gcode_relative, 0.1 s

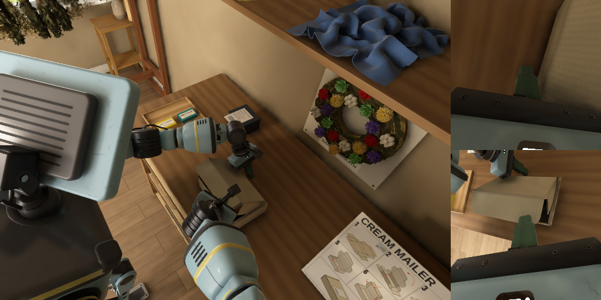R 479 -100 217, 56 37 -75, 38 -91 -17, 0. L 687 5 54, 12 -41 -91, -99 -4 -12, 0. Base. Camera 251 -404 946, 37 50 -78, 82 -57 3

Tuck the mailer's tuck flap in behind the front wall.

T1 G91 G1 X-0.9 Y23.2 Z-1.4 A0.6 B1.0 C-1.6 S1.0
T2 G91 G1 X0.0 Y0.0 Z0.0 A0.0 B0.0 C0.0 S1.6
